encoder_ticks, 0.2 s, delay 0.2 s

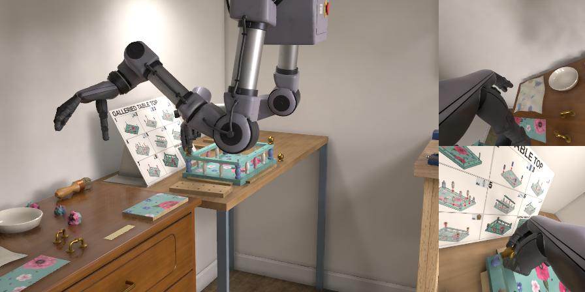R joints -2 8 87 -23 -65 62, 443 -402 111, 0 2 -100, 59 -81 -1, 18, tips 15 29 124, 22 62 126, 5 61 125, -12 42 56, -28 40 51. L joints 0 8 130 155 87 -164, 465 288 316, 12 34 -93, -88 -40 -26, 96, tips 15 12 123, 26 -105 124, 5 -106 125, -16 -106 122, -40 -102 103. Torso joints 667. Base. Camera -279 1528 604, 29 -93 -23, -96 -29 -1
2031,2138,3040,1784,1307,2750,18,15,29,124,22,62,126,5,61,125,-12,42,56,-28,40,51,2048,2138,3527,3809,3035,180,96,15,12,123,26,-105,124,5,-106,125,-16,-106,122,-40,-102,103,667,0,0,2048

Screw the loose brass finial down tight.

2199,2081,2833,1677,1007,3248,3,17,43,120,21,53,123,5,54,123,-12,43,56,-28,40,50,2049,2139,3527,3811,3036,181,96,15,12,123,26,-105,124,5,-106,125,-16,-106,122,-40,-102,103,667,0,0,2048
